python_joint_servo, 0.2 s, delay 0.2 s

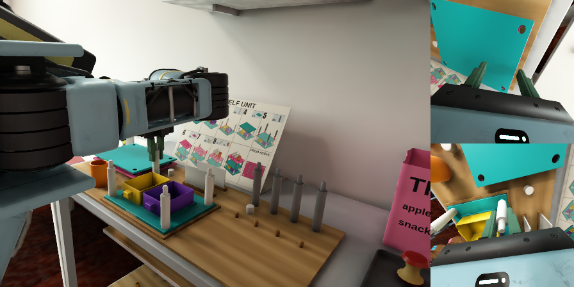R joints 118 2 -95 77 -88 85 -14, 507 52 102, 0 -1 -100, 100 -1 0, 21. L joints 107 57 -84 81 104 -79 20, 562 343 85, 0 -35 -94, 2 94 -35, 66. Torso joints 402. Base. Camera -61 -621 417, 76 58 -29, 62 -78 5
right.servo_j([2.058, 0.038, -1.662, 1.349, -1.543, 1.492, -0.247])
right.gripper.move(0.021)
left.servo_j([1.869, 0.988, -1.467, 1.413, 1.812, -1.371, 0.356])
left.gripper.move(0.066)
torso.move(0.402)
base.move(0.000, 0.000, 0.000)

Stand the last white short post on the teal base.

right.servo_j([2.024, 0.035, -1.684, 1.342, -1.571, 1.461, -0.248])
right.gripper.move(0.012)
left.servo_j([1.868, 0.987, -1.467, 1.411, 1.812, -1.372, 0.355])
